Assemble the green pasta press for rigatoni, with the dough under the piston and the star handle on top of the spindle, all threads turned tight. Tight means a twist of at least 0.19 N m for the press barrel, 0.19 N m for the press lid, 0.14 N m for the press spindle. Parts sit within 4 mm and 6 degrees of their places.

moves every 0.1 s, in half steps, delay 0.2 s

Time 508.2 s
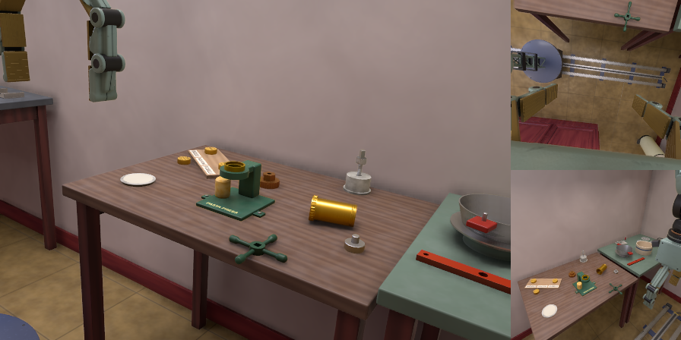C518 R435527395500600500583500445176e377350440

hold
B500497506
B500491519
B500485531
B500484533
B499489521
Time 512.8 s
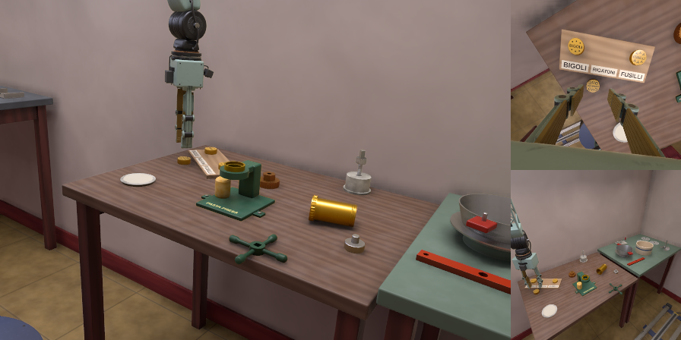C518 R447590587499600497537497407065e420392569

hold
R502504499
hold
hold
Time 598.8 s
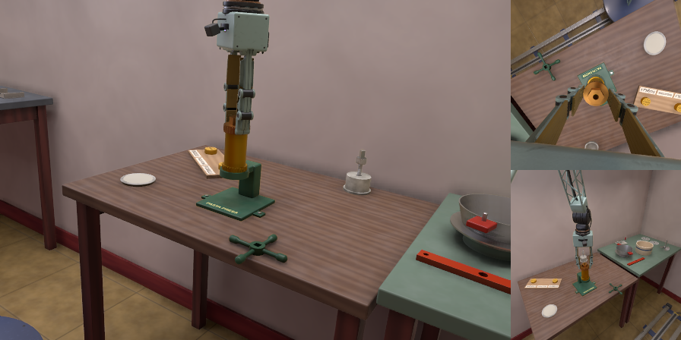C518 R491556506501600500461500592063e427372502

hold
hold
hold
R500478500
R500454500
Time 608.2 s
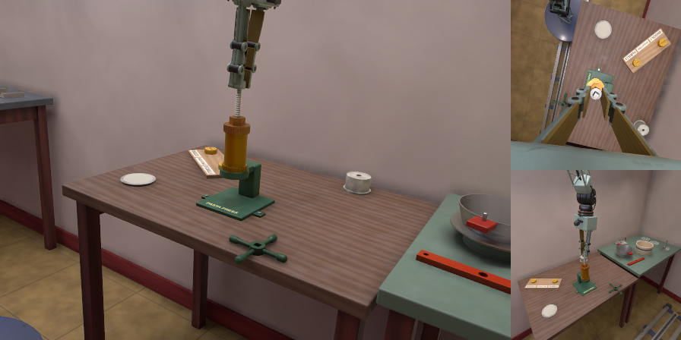C518 R492531506491599505551500586027e417363498

R498502501500584500500
R500502500500584500500
R500502500501582502500
R500502500499580503500
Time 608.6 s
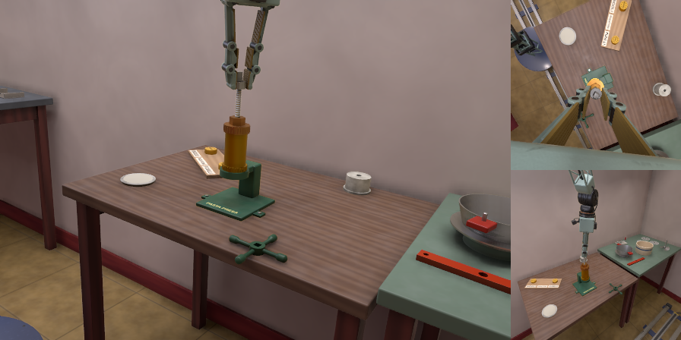C518 R491531506497599510593499536027e414360495

R498502501501578502500
R499502503501574502500
R501502502501572502500
R501502502501568502500
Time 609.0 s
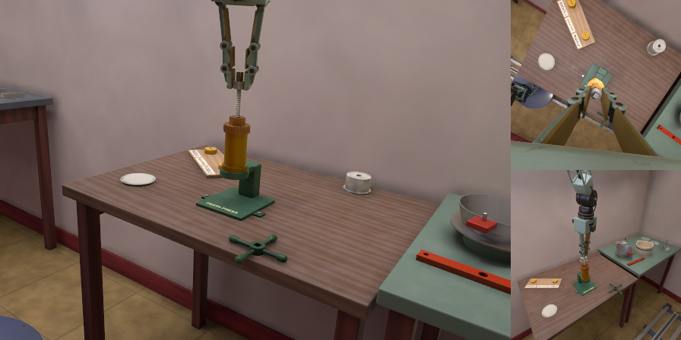C518 R491531506504599510597499474027e411358495

R501502502501568502500
R501502502501566502500
R501502502503564501500
R501502502503564501500
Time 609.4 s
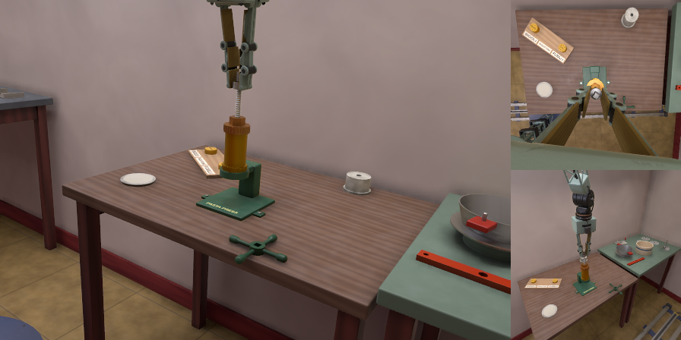C518 R491532506508599507574499433027e409356497

R501502502503564501500
R501502502502564499500
R501502502502562499500
R501502502503562501500
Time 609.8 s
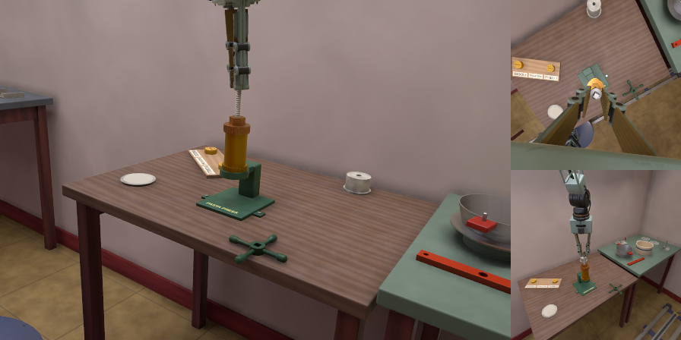C518 R491532506510599502526499403027e408355499

R503502501503562501500
R503502501502562499500
R501502502502564499500
R503502501502564499500
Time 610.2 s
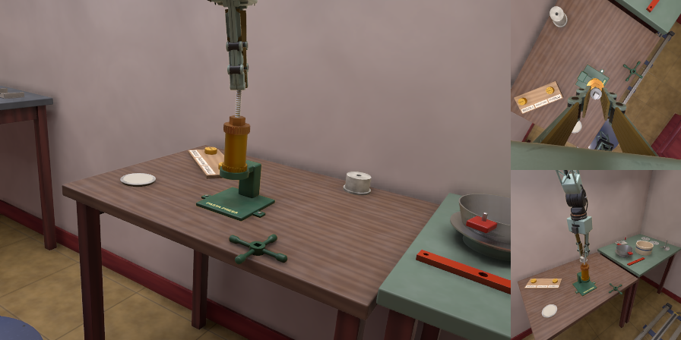C518 R491532507510599497478500402027e408356502

R503502501502566499500
R503502501502568499500
R502502499501570497500
R502502499501574497500
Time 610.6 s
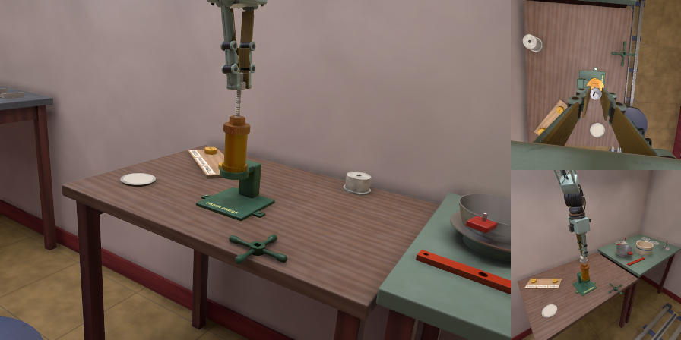C518 R491532507508599493439499421027e410357504

R503502501501576497500
R502502499501578497500
R502502499501582497500
R502502499501584497500
